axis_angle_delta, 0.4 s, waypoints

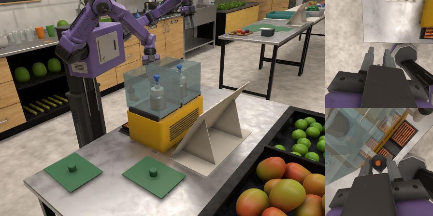R 417 -24 230, 28 -41 -87, -82 -57 0, 37. L 475 429 427, 27 -12 -96, -40 -92 0, 26. Base. Camera 1039 -1212 718, -39 80 -45, 91 42 -4

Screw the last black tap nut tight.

right position: 0.0 0.0 -0.1; rotation: 0.00 -0.01 1.00 5.1; gripper: 4.9
left position: 0.0 -0.1 0.0; rotation: 0.02 0.17 0.98 0.7
base: 0.0 0.0 0.0
